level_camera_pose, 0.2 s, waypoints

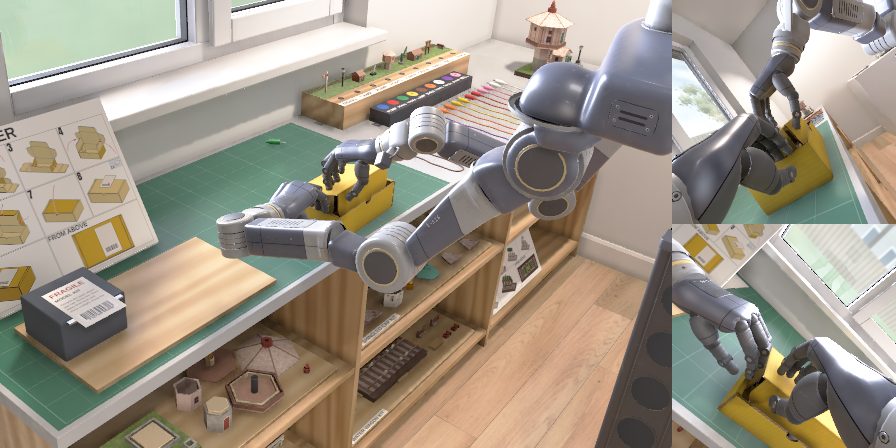R 53 708 1361, -22 96 17, -85 -27 46, 32, tips 16 24 124, 21 68 125, 4 73 125, -12 69 122, -27 71 109. L 12 747 1319, 41 66 62, -39 75 -54, 15, tips 15 -32 124, 21 -62 125, 3 -62 125, -12 -63 121, -28 -65 109. Base. Camera 1572, 3 50 86, 100 -6 0
R513677590478596517415473546032t500500500i500500500m500500500r500500500l500500500 L503687580541566562461575446015t500500500i500500500m500500500r500500500l500500500 B500500500

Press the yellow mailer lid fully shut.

R513679591480597516415475546019t500507499i500499500m500501500 L504690579542568560462573444001i501500500m501519492l500499500
